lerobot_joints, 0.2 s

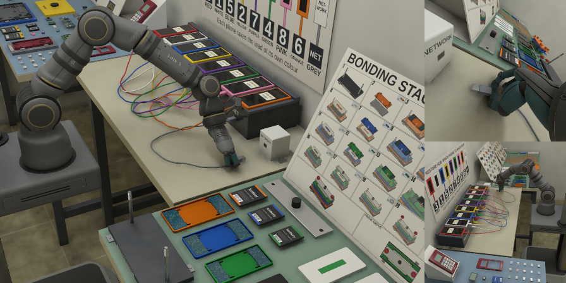R joints 6 33 -20 96 -34 43 112, 480 -271 -3, 22 -1 -98, -29 -96 -5, 0, tips 14 33 90, 20 44 91, 5 37 55. Torso joints 473. Base. Camera -120 -1254 802, 41 74 -54, 88 -47 2
{"j1.pos": 6.4, "j2.pos": 33.3, "j3.pos": -20.0, "j4.pos": 96.4, "j5.pos": -33.6, "j6.pos": 42.8, "j7.pos": 112.5, "grip.pos": 0, "thumb_x.pos": 14.0, "thumb_y.pos": 32.7, "thumb_z.pos": 89.9, "index_x.pos": 19.6, "index_y.pos": 43.7, "index_z.pos": 91.2, "middle_x.pos": 5.5, "middle_y.pos": 36.6, "middle_z.pos": 54.6, "t1.pos": 473.2, "forward.pos": 0.0, "left.pos": 0.0, "turn_left.pos": 0.0}

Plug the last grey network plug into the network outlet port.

{"j1.pos": 6.4, "j2.pos": 33.0, "j3.pos": -19.9, "j4.pos": 96.4, "j5.pos": -33.5, "j6.pos": 43.0, "j7.pos": 112.3, "grip.pos": 0, "thumb_x.pos": 15.8, "thumb_y.pos": 41.7, "thumb_z.pos": 85.3, "index_x.pos": 17.1, "index_y.pos": 36.1, "index_z.pos": 85.9, "middle_x.pos": 5.5, "middle_y.pos": 36.6, "middle_z.pos": 53.6, "t1.pos": 473.2, "forward.pos": -0.1, "left.pos": -0.2, "turn_left.pos": 0.0}
